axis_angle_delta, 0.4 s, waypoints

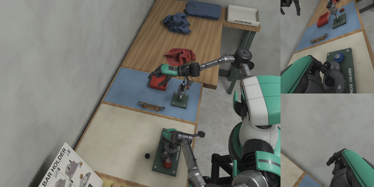R 564 -241 231, 61 10 -79, 78 13 61, 39, tips 15 9 124, 16 84 126, 6 43 74, -10 40 66, -22 40 60. L 400 31 74, 0 0 -100, -50 87 0, 17, tips 16 -24 125, 16 -68 125, 7 -43 69, -10 -42 61, -21 -40 55. Base. Camera 404 799 1142, 16 -70 -70, -96 -26 4

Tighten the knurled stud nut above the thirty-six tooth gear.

right position: 0.0 0.0 -0.1; gripper: 3.9; thumb: 0.0 0.0 0.0; middle: 0.0 0.1 -0.1; ring: 0.0 0.0 -0.1; little: 0.0 0.0 0.0
left position: -0.1 -0.1 0.0; rotation: 0.00 0.00 1.00 38.0; gripper: 1.6; thumb: -0.1 0.0 0.0; index: -0.1 0.0 0.0; middle: 0.0 0.0 0.3; ring: 0.0 0.0 0.3; little: 0.0 0.0 0.3
base: 0.0 0.0 0.0
